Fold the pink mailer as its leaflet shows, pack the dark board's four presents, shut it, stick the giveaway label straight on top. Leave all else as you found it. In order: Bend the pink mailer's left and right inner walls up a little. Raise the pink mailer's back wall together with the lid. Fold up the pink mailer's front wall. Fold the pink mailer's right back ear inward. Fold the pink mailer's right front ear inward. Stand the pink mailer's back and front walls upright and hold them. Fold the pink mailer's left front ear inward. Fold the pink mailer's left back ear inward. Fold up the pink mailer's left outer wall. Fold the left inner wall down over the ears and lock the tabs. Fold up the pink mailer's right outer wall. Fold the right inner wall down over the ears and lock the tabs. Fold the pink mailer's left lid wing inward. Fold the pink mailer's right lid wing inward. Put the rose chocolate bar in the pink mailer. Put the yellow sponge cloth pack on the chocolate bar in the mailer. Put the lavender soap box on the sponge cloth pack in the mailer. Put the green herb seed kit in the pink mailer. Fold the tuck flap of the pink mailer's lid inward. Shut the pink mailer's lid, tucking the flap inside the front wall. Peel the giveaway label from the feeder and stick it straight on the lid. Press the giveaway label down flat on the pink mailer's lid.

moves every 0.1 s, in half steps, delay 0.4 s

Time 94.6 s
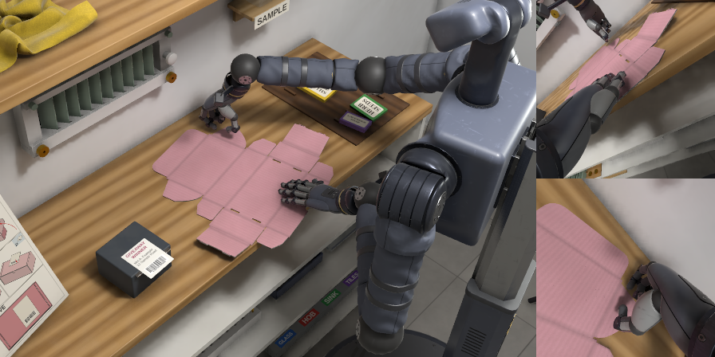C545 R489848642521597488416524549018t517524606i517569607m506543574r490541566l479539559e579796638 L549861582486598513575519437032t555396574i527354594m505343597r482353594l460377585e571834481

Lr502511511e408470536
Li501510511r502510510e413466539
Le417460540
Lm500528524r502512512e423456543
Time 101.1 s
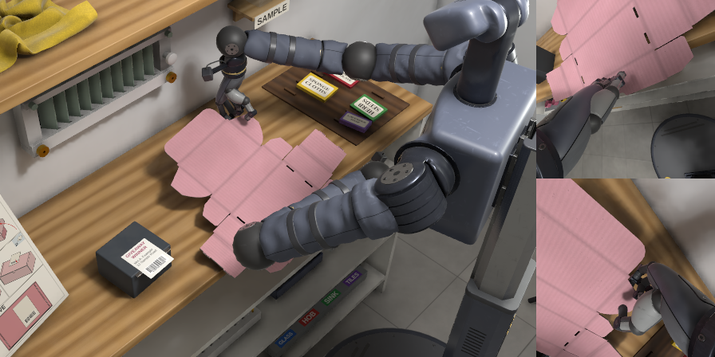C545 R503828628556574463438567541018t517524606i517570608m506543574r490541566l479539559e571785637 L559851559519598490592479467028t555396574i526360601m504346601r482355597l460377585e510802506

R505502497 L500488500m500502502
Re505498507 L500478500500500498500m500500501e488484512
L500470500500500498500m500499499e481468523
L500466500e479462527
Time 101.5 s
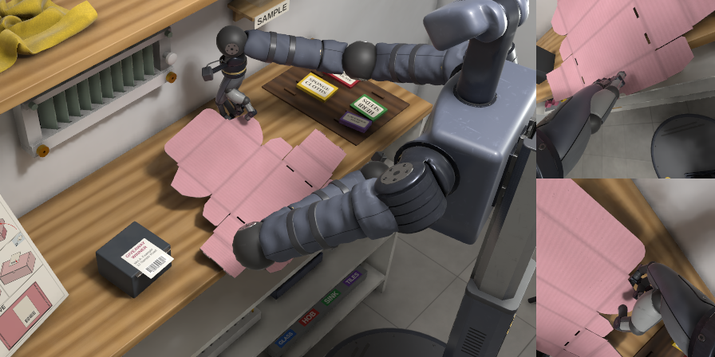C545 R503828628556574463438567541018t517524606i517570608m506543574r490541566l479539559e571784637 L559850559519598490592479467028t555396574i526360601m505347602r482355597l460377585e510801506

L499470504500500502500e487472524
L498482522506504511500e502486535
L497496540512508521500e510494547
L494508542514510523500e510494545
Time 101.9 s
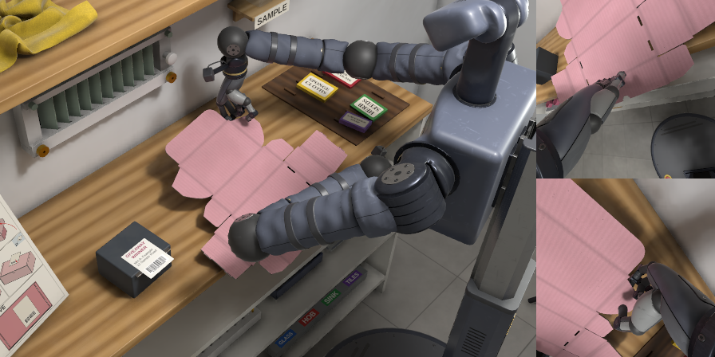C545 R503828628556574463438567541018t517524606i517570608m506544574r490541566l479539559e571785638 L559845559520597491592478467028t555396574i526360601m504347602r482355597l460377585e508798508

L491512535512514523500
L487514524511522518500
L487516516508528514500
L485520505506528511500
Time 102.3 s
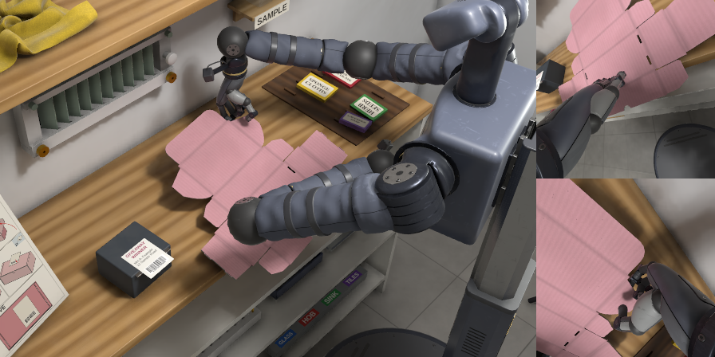C545 R503828628556574463438567541018t517524606i517570608m506543574r490541566l479539559e571784638 L558843564510599496592489463028t555396574i526360601m504347602r482355597l460377585e507794515

L486524497506528509500
L484526489507530507500e477472473
L485530481505530505500e477472469
L491528484504520503500e488486477
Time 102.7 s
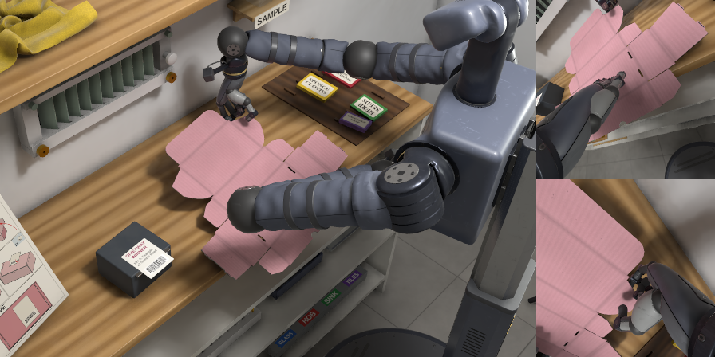C545 R503828628556574463438567541018t517524606i517570608m506543574r490541566l479539559e571785638 L555846570498600502585503447028t555396574i526359601m504347602r482355597l460377585e507791520

R500500498 L497526493
R504506499503502505500 L500526500
R509512496508502512500e527516521 L502526502i500501500m500501502
R513516496510502514500 L502528500i500497496m500501502
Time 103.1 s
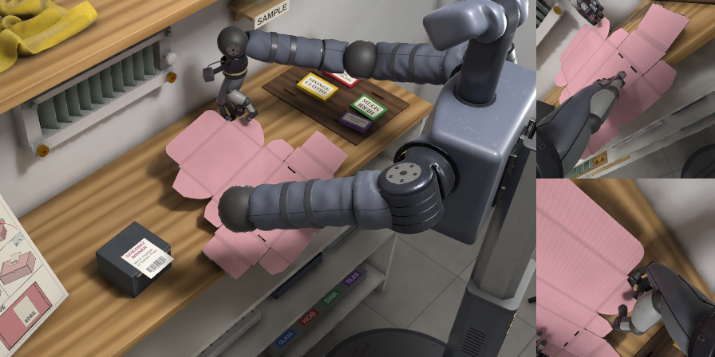C545 R503829628556574463438567541018t517524606i517570608m506543574r490541566l479539559e571785638 L552852567493600507572509431028t555396574i526359601m504347602r482355597l460377585e502785515

R511514494508502512500i500499499 L502532498i501498497e507524485
R507510495505500507500i500498499 L500538498i501498497m501504505r500499499e509532473
L498542498i502499498r500500499
R498502500i500497499 L498536498491500492500i502500499r500501501
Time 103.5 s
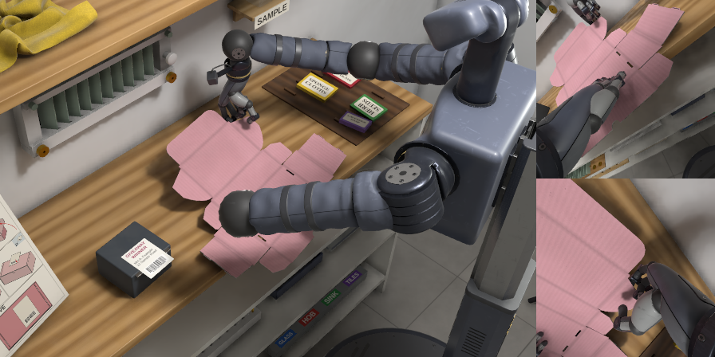C545 R504830627551578465435562544019t517524606i517571608m506543574r490541566l479539559e574786640 L552857567492599509571512430030t555396574i526359600m504344599r482355597l460377585e503787514

Ri500497499 Li502501501m502506508
Ri500496499 Li502502502r500504504
Li502503502m502508510
L498520500i502503503m502508511r499505505
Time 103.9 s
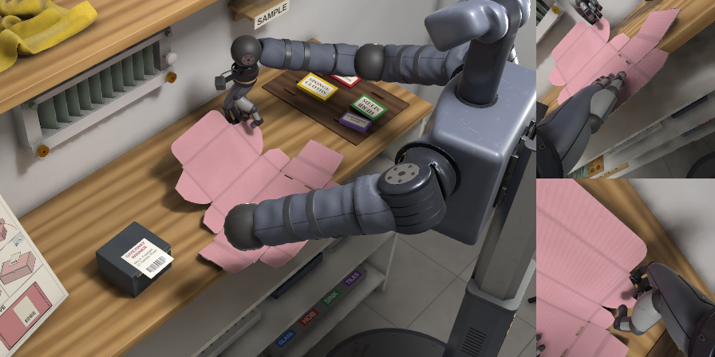C545 R506832626548582468433558547019t517523606i517572608m506544574r490541566l479539559e578789643 L552861567489599513571516431034t555396574i526353593m504341594r483351593l460377585e505793510

R493500507i500497498 L497518506i502503502m502509512r499505506
R490500512500498500500 L495516513486500487500i503503502m502510513r499506506
R482500521500496500500 L492518523486498487500i503502500m502512513r499506506
R476502528500496500500i500498499 L488520534486496487500i503501499m502511512
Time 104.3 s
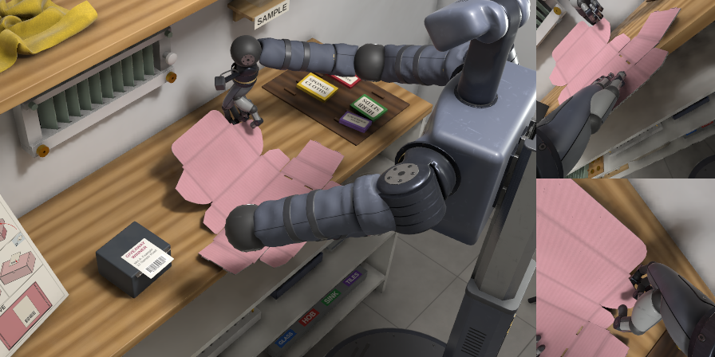C545 R506832626548582467433558546018t517523606i517570608m506544574r490541566l479539559e578789642 L552861567488598513571518431034t555396574i526353593m504341594r483351593l460377585e506794510

R473502536500494500500 L486520542486496485500i503500498m502512512r500504503
R471502537500492500500i500499499 L485518546488496486500i502501499m503513514r500505504
R471500535500494502500 L486518544488496488500m503516516r500504503e501490525
R476500532500494500500 L488518541488496488500i500502501m503517517e501490525
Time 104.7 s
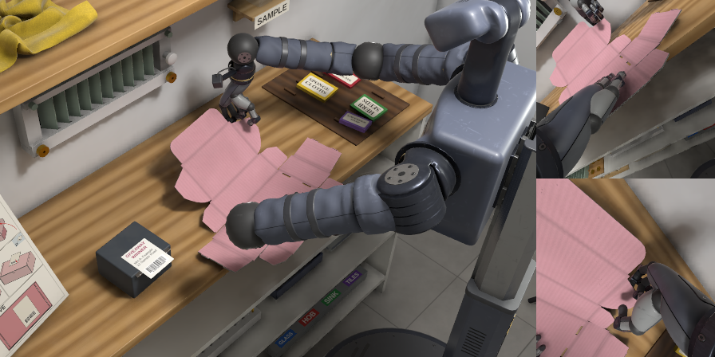C545 R503832630549581468432558545018t517524606i517569607m506544574r490541566l479539559e576787641 L550861572488598512573518433033t555396574i527354593m504342597r482353594l460377585e506794513

R481500523i500499500 L492518531488496486500i500502503m504517518r501505505
R487502516500498500500 L494518519i499502503m504518519r501506506
L496520509i499502503m505519519r502506507
Li499502503
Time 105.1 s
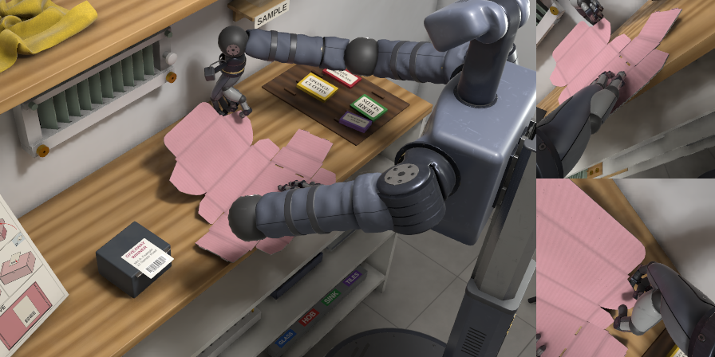C545 R498832636550581470430558542018t517524606i517570607m506544574r490541566l479539559e572783640 L547861580487598512575517436033t555396574i529355592m503343596r481353593l460377585e507793517

R497502504 Li499502504m505517517r502505507
Lr502505507
R500500500500500502500 Li498502504m506517517
R517482487497504506500 L500528500i498504505r503507508
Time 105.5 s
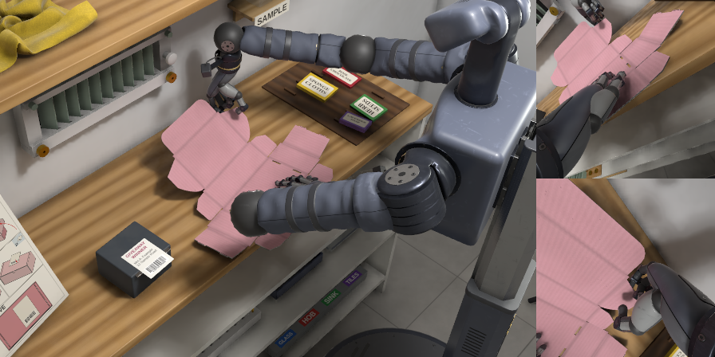C545 R496832639550581471429558540018t517524606i517570608m506544574r490541566l479539559e569780637 L546860584487598512577518438031t555396574i528356594m503344598r481355595l460377585e508793520

R537462474492510509500 L500534500i498503504m506517517r503506507e499508484
R548454470490512512500 Li498502503m506518518e499510482
R550460473489512514500 L500532498m506519518
R548470472497508518500i500497499 Li498503504m507521520r503506508
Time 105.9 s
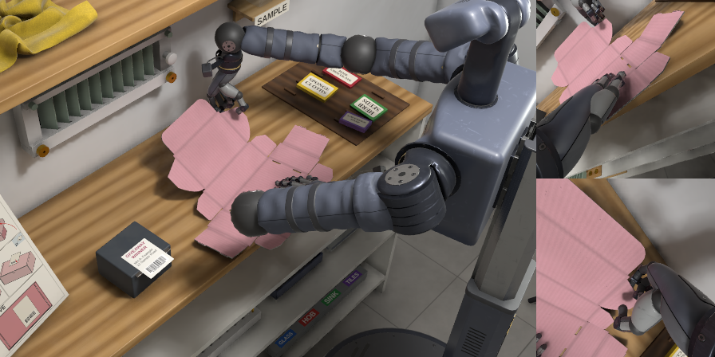C545 R497831638549582471429557541018t517524606i517570608m506544574r490541566l479539559e569781638 L546860584487598512577518438031t555396574i528356596m503344599r481355596l460377585e508793520

R550478471506502521500 Lm507522520r504506508
R555486469515500527500e573528534 Lm507522521r504507508
R557492468520500534500 Li498504504m507523521r504506507
R560500464525498541500 Li498504504m507524521r503506507
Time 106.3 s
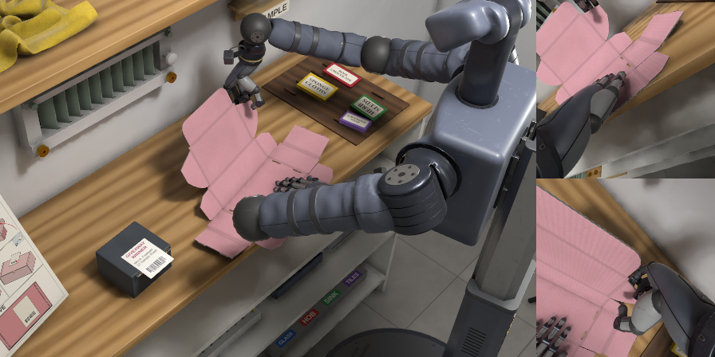C545 R508820631535586463426549545018t517524606i517571608m506543573r490541566l479539559e585789649 L546861584485598514577520439032t555396574i527355595m503344598r481354596l460377585e509795519

R562508465526498546500m500501502 Lm507523521r503505506
R562514465524498543500 Li498504504m507524521r503506506
R559520466523500539500 Lm507524521r503507507
R555528466520500536500i500498500 Li497504505m507525522r503506507
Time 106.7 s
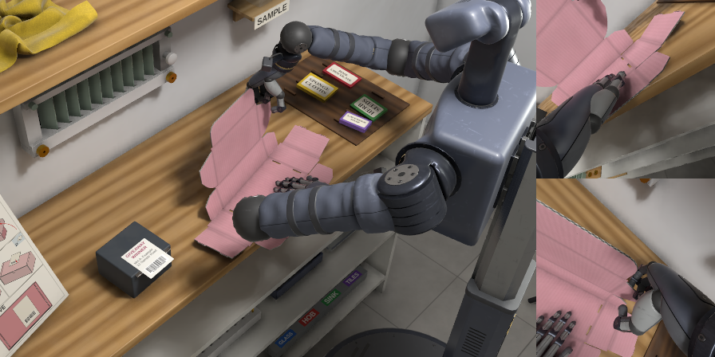C545 R519817624511597478416521551018t517523606i517570607m506543574r490541566l479539559e602795656 L546861584485598514577520439031t555396574i527356596m504344599r482354596l460377585e509795519

R553534467516498532500 Lr503508508
R548536470514498525500 Lm507526522
R541538475511500518500i500498500 Lm508526522r503506506
R537540478509500516500m500500499e551516487 Lr503507507
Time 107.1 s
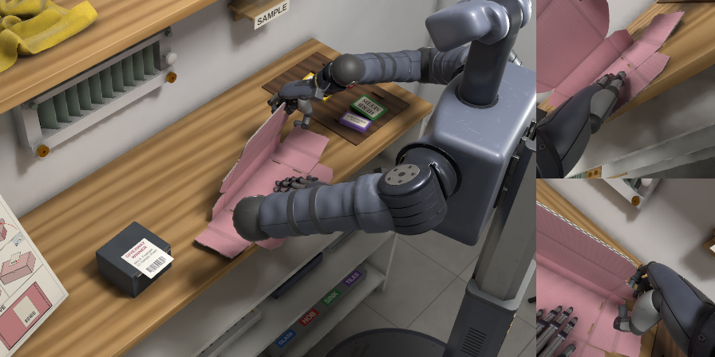C545 R532820617481598496415485551018t517524606i517570607m506544575r490541566l479539559e620802657 L546861584485598514577520439031t555396574i527356596m504345599r482354597l460377585e509795519

R536542480510500514500 Lm508527522
R532542484i500499500
R527538487502498502500
R520534490 L500528498m508528522r503507507
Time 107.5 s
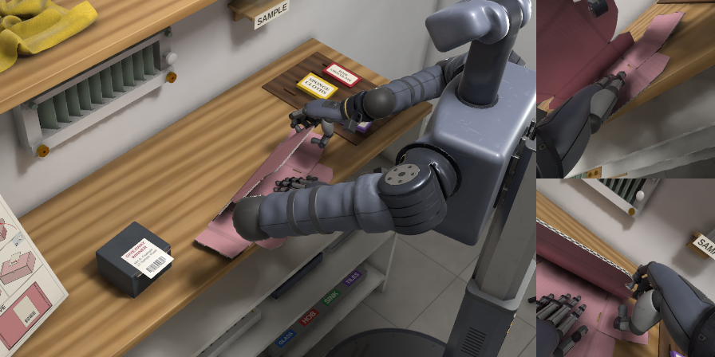C545 R540825611466594504418469549018t517524606i517569608m506544575r490541566l479539559e631807655 L546860584485598514577521439030t555396574i527357597m504345600r482355597l460377585e509795519

R513528494498500498500 L500522498e493500480
R493500505497500495500 L498518500i497503503r503507507
R472468517496500491500i500498499 L498516498
R452448530492500486500 L500512500485506483500m507526520r502506506
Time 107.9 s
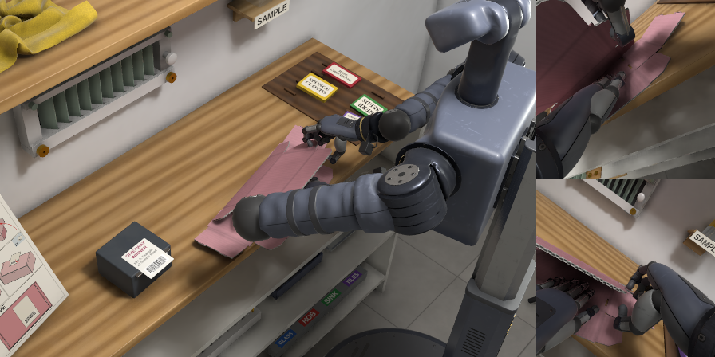C545 R547833607461592507420462547018t517524606i517570608m506544574r490541566l479539559e640809652 L546860585485598514577521439030t555396574i527357597m504346601r482355597l460377585e509795519

R438442539489500482500e422472526 L500510500i499500500
R429446544488500479500e416466525 L500508500486506485500i501498498m506524518r501503503
R426454545488500479500i500501500e421468518 L502506500i502497497m505523517
R429464544491500484500m500499501e435474510 L502504500488506486500r500501501
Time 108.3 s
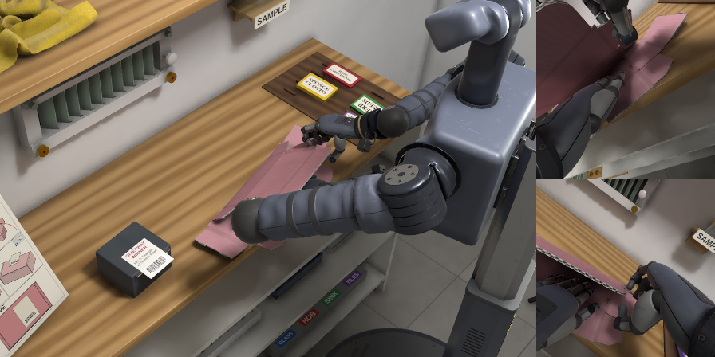C545 R543829609466594504418469548018t517524606i517569607m506544574r490541566l479539559e635808653 L545859584486598512577518439027t555396574i525360600m506349605r484359602l460377585e508795517

R431470540494500489500e444476506 L502500500r499496496
R440462536492500488500 L502482500m505517512r498494494
R457452533490498486500 L504460499i501500499m504515510r498494494
R504456542494480487500 L502446498m502507505e485468503
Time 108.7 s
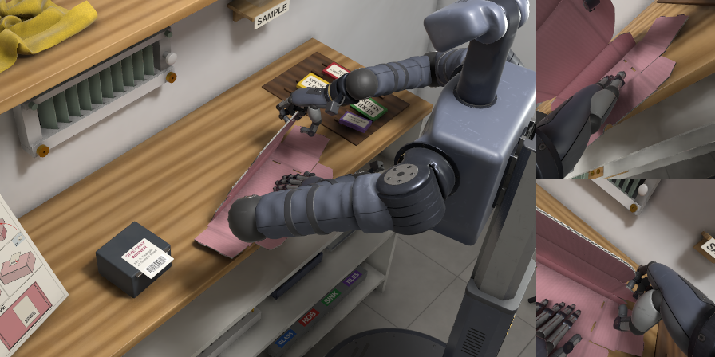C545 R531819617479598497415483550018t517524606i517569607m506544574r490541566l479539559e622803657 L545857585488599511577516438026t555396574i526357598m506353608r485362604l460377585e507794517

R552470550496460491500 L503446494498502498500m498492495e487470504
R567482545497454493500 L511470472508500512500m495481486e497496495
R556490527497456495500 L522498447518500524500m495484486e510524490
R529504497501456496500 L520514435523500529500m496489489e517544483
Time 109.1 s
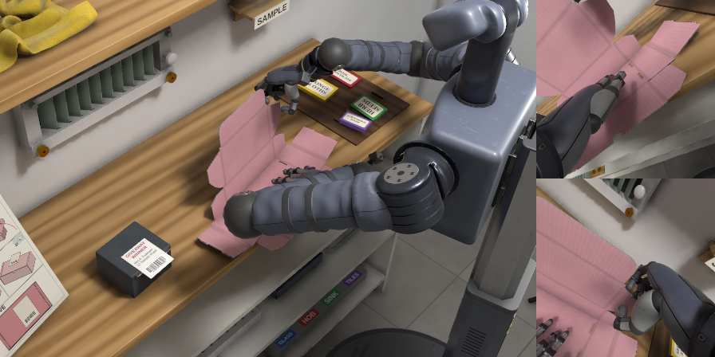C545 R520811624488599491413495549018t517524606i517570607m506543575r490541566l479539559e610797658 L545851584492599508576511436018t555396574i527357597m510368620r483356598l460377585e505790516

R507516473504454499500 L514514435525500529500e525558466
R493526452506450501500 L504506446525498529500e527562452
R487532441506448501500 L496498457525496529500m500499499e526554446
R484536434508448501500 L488494467525496531500e522544445
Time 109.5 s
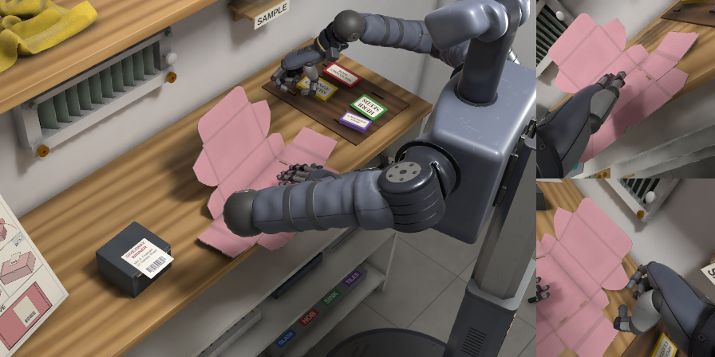C545 R533807631498599487401499514018t517524606i517570607m506543575r490541566l479539559e627788667 L548846576479596519573528438028t555396574i527357597m505349605r483355598l460377585e505792514

R484536434507446503500 L481490472525494531500e520534447
R482536432507446503500 L474488475525494531500e518528446
R482534432507448503500 L474488477523494531500e516522448
R484534434507448503500 L485492485515498519500e510514467
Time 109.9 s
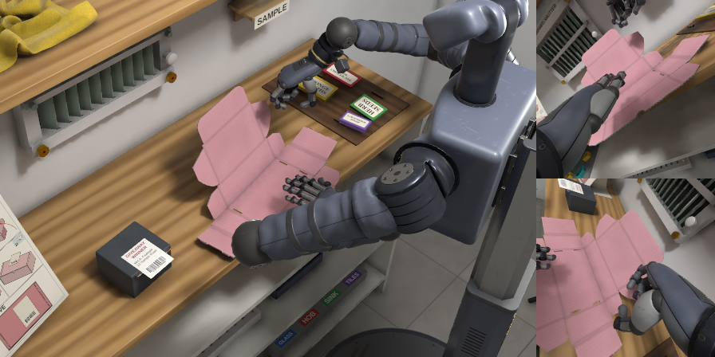C545 R531814620501600492403499476018t517524606i517570607m506543575r490541566l479539559e621791665 L546845567458584535565554447029t555396574i527357596m504347602r483355598l460377585e511803504

R485532438506450503500 Le504504489
R491522462504468501500
hold
R500500500
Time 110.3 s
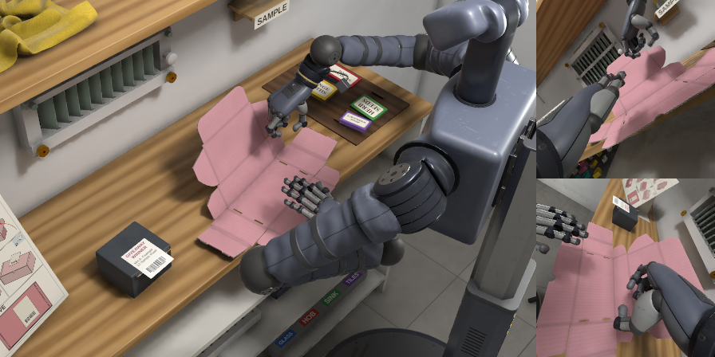C545 R527820607501600497417499445018t517524606i517570607m506543575r490541566l479539559e614794661 L541842563443569544555573458029t555396574i527357596m504347602r483355598l460377585e513807495

hold
hold
hold
Lt504502501i499500501
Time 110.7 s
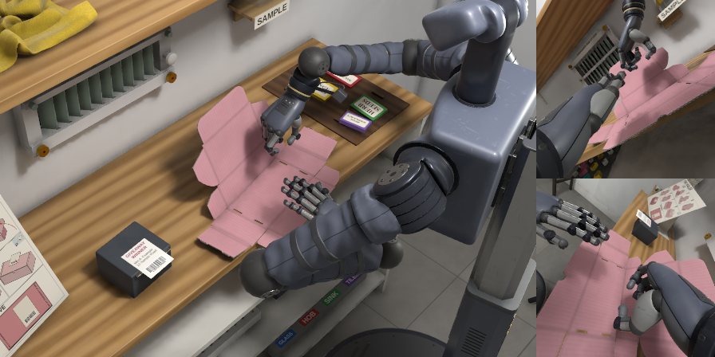C545 R526824601501600500429501430018t517524606i517570607m506543575r490541566l479539559e607795658 L541842563442568545554573459029t555396574i527357596m504347602r483355598l460377585e514807494

Lt524521509i498503504m500503502r500501500
Lt530553525i496508507m500508504r502504503l502500500
Lt509586538i495510508m500517506r503507505l505499500
Lt466602532i496510506m500517503r504508504l508498499
Lt434590510m500510500r503509503l507498499
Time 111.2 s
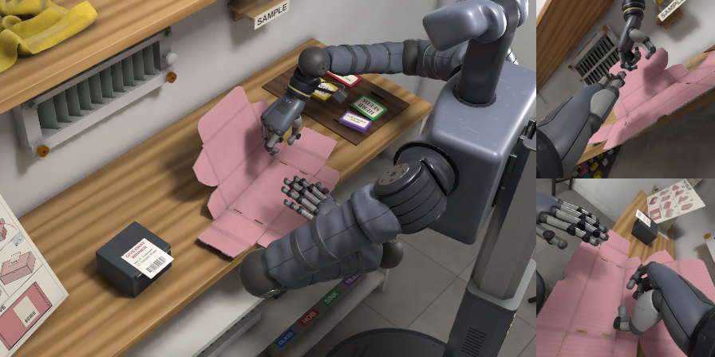C545 R526824601501600500429500430018t517524606i517570607m506543575r490541566l479539559e607796658 L541842563442568545554573459030t556396574i527357597m504347602r483355598l460377585e514807494

Lt443557493m500506499
Lt468527488r501504501
Lt491510493
Lt501504496
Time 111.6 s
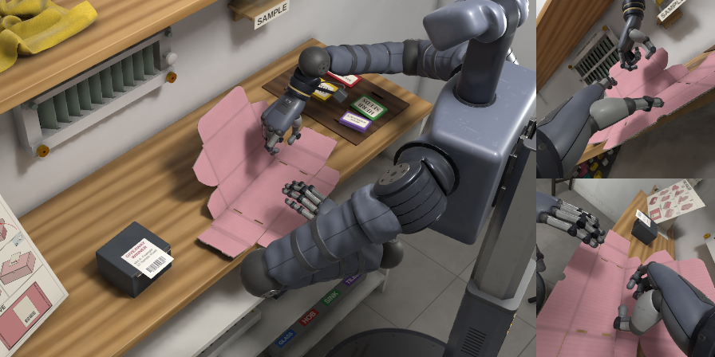C545 R526824601501600500428500430018t517524606i517570607m506543575r490541566l479539559e607796658 L541842563442568545554573459096t561495617i521369606m504366609r486364603l466375584e514807494

Lt496501498l501500501
Rt500496505i499508504m500502504r500500501 Lt497500499l501500500
Rt500480514i499527508m499511521r499501515l500499505
Rt500461512i502545504m497545539r497523540l499506529
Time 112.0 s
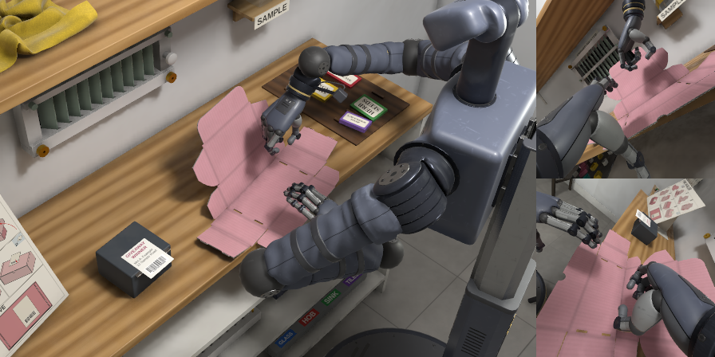C545 R526824601501600500428500430018t517524606i517570607m506543575r490541566l479539559e607796658 L541842563442568545554573459096t517536608i521370607m504370608r487369604l469375583e514807494

Rt498448496i504545497m498577530r496564545l494539545
Rt497459487i503530492m499575510r497587521l490580523
Rt496478486i503516493r500568498l490576498 Ll500500501
Rt499493493m500517493l494548478
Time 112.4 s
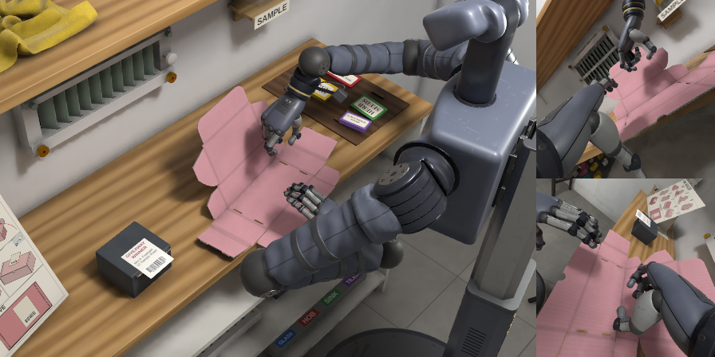C545 R526824601501600500428500430030t517518613i516580613m506545582r490540570l479539561e607796658 L541842563442568545554573459096t515536606i521370607m504370608r488369604l469376584e514807494

Rr501509494l500515486 Ll500499500
Rt501503504i501497504m500496504r500495504l504494505 Lt500496504i500504504m500504504r500504504l501503504
R502506498t501511509i500489510m500488510r500488510l504489511 L500504500502500502500t500489510i500512510m500512510r500512510l503510511e505506493
R504512499t500512509i500488510m500488510l502488510 L498508502t500488510l502511511e509510485
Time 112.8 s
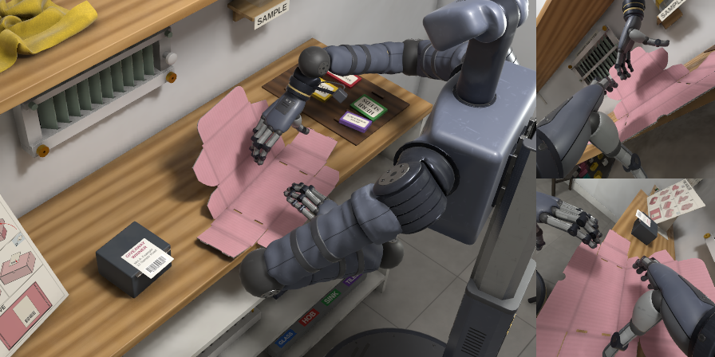C545 R526824601501600500428501430096t514465608i520626608m504626611r486622610l469609598e607796658 L541842563442568545554573459096t515536606i521370607m504370608r488369604l469375583e514807494

R504516499500502500500t500511507i500486510m500487509r500488508l500489508 L498512500503500505500t500490507i500512509m500512509r500512509l501511510e509510483
R504516499i500486509m500487508r500487508l500491506 L500512500503502505500t501493504i500512508m500512508r500512508l500511509e511508484
R504516499t500504502i500486507m500487506r500487506l500491506 L500512500503502505500i500512507m500512507r500512507l500510507e509508483
R504516499t500503502i500485505m500488504r500488503l501492504 L500510500t500496502i500513506m500512504r500512504l501510506e509510483
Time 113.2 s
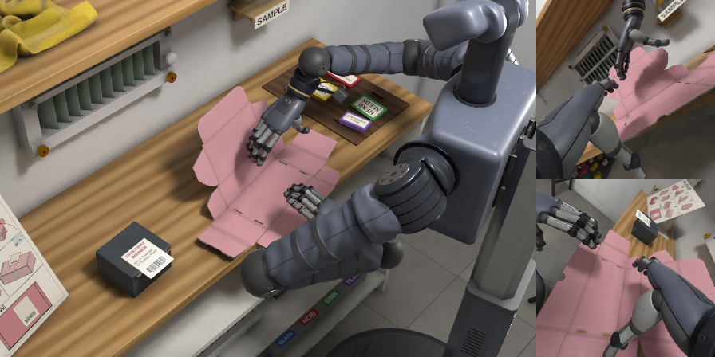C545 R526824601501600500428500430096t515468611i521626611m504626613r487624610l472614595e607796658 L541842563442567546554574459096t515533610i521374611m504374612r488374608l471379588e514808493

R504516499500502502500t500505503i500488502m500488501r500488501 L500510500504502503500t500496502i500513503m500512502r500512502l501509505e509510485
R504516499t500508505i500491501m500488501r500488500l500494503 L498510500503502505500t500493504i500510502m500511501r500511501e511508486
R504516499t500509504i500488500m500488500r500488500l500500501 L498512500t500492504i500511500m500513500r500513500e511508484
R504516499t500512503i500488500m500488500r500488500l500495502 L498510500503500505500t500489504i500512500m500512500r500512500l500503501e511508486
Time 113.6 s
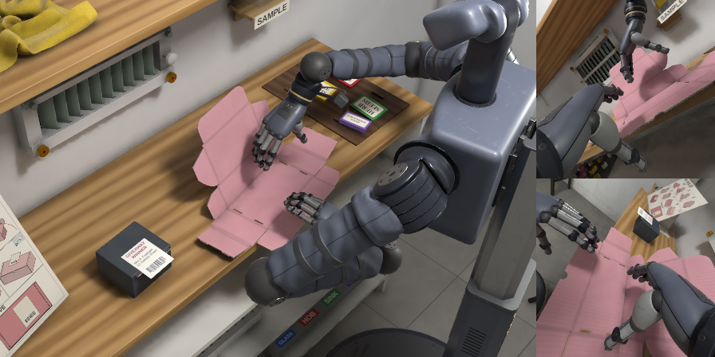C545 R527828600501600500428500431096t515479618i521608623m504609624r487608621l472603603e609797658 L540845563440565548551576460096t515521618i521390622m504390623r488390620l472394601e516810490

R504516499500502500500t500511502i500489500m500488500r500488500l500490503 L500510500t500489502i500511500m500512500r500511500l500507503e511508486
R504516499t500514501i500489500m500488500r500488500l500488502 L500510502504502503500t500491501i500512500m499512500r500512500e511508486
R504516499t500513500i500488500m500488500r500488500l500490500 L500508500502502502500t500488500i500512500m499512500r500512500l500513502e511506486
R504516499500502500500t500512500i500488500m500488500r500488500 L500506500502502502500t500487500i500512500m500512500r500512500l500514501e509506485
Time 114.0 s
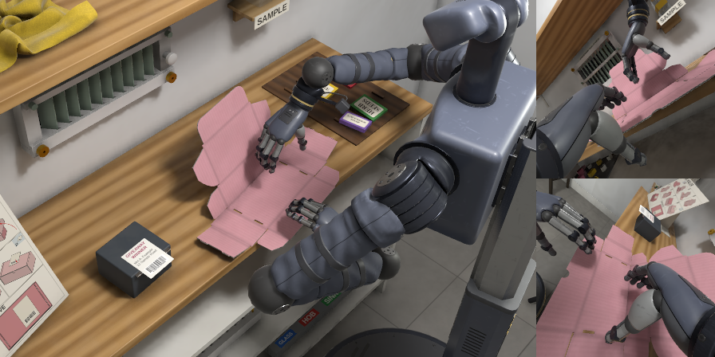C545 R527831600500600500427500431092t515487622i521593626m504594626r487593621l472596607e611799657 L540847563439562549549578461095t515514622i521405626m504405625r488405622l472402606e518812486

R504514499t500512500i500495500m500495500r500495500l500492499 L498506500502502502500t500488500i500512500m500512500r500512500l500512500e511506486
R504516499t500512500i500496500m500495500r500496500l500496500 L498506500502500502500t500488500i500512500m500512500r500512500l500511500e511506486
R504516499t500512500l500495500 L498504502502500502500t500488500i500505500m500505500r500505500l500512500e510506488
R504516499500502500500t500507500i500499500m500499500l500497500 Lt500488500i500505500m500505500r500505500l500510500e510506488
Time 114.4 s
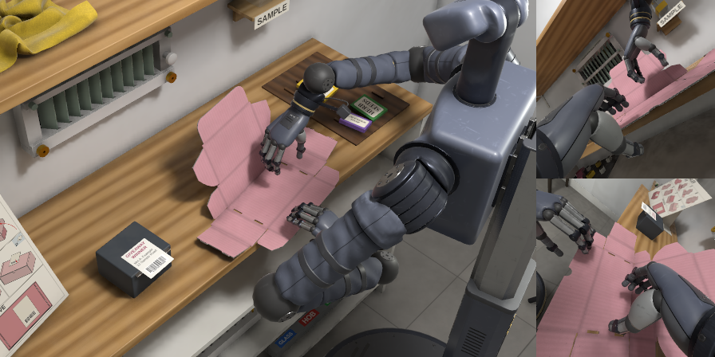C545 R528835600500600499427500432056t515505624i521576626m504576625r487576622l473580610e613800657 L540849563438560551546580462061t515499624i521422625m504422625r488422622l473415610e521814483

R502514500t501510499i500493499m500496499 L498502502t500488500l500505500
R502516500t500502500i500499500m500499500 L498502502502500502500t500488500l500502500e508504487
R502516498t501509498i500495499m500497499 L498504502t500495499i500504499m500503499l500501500e511506484
R500516498t500500501i500503500m500501500 L498504500t501483495i500510497m500506498e511504484
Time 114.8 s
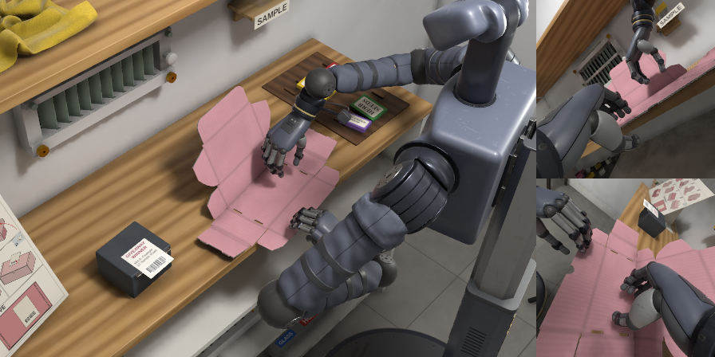C545 R529838600500600499426500433038t515517624i521570626m504570625r487571622l473575609e614801656 L539850563437558552545581463037t515485624i521434626m504434625r488434622l472428609e523815481

R500516500 L496502501t500498500i500501500m500501500e508502487
R500516500t499497501 Lt501486496i500505498m500502499e506502489
R500516500 L497500504t499505502i500494501m500496501
R500516500 L497500504m500497501
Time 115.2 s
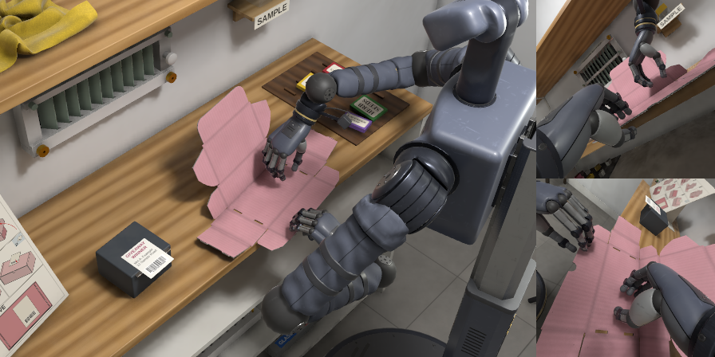C545 R530841600500600499425500433028t515524624i521567625m504568625r487570622l473572609e615802656 L539851564437557552544582464020t515472624i521437625m504437625r488436622l472434609e525816478

R500516500 L493500505t499508503i500494502
R500516500 L491500504i500498501
R500516500 L491500504
R500516500 L491500506
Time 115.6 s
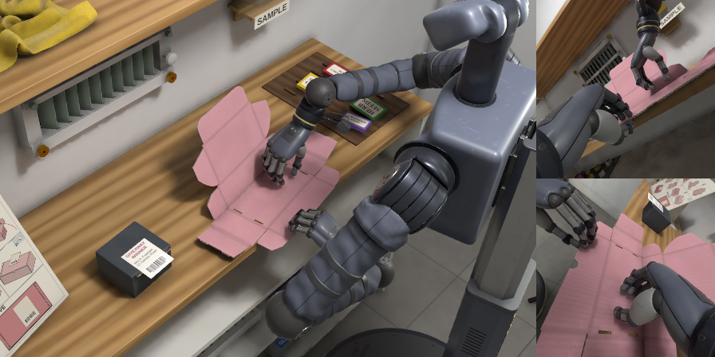C545 R530845600500600500425500433030t515524625i521569625m504569625r487570622l473572609e616803655 L538851564437557552544582464007t516462622i521442624m504439624r488436622l472434609e526816476

Rt500501500 L493500505
hold
hold
Rt500502500
